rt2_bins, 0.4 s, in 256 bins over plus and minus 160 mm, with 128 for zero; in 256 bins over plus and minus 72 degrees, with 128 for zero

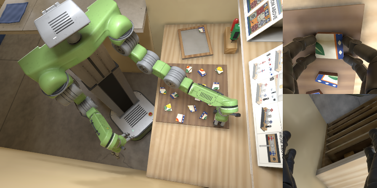R 392 -200 972, 0 0 -100, -19 98 0, 126, tips 18 -74 147, 18 74 147, -18 74 147, -18 -74 147. L 664 349 904, 0 0 -100, 56 -83 0, 41, tips 18 27 146, 18 -30 146, -18 -33 146, -18 33 146. Base. Camera 690 -50 2050, -40 13 -91, 66 73 -18

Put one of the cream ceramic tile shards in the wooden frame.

0 128 128 128 128 128 128 0 128 128 128 128 128 128 128 128 128 128 128 128 114 140 150 128 128 134 201 128 128 128 128 128 128 128 128 128 128 128 128 128 128 128
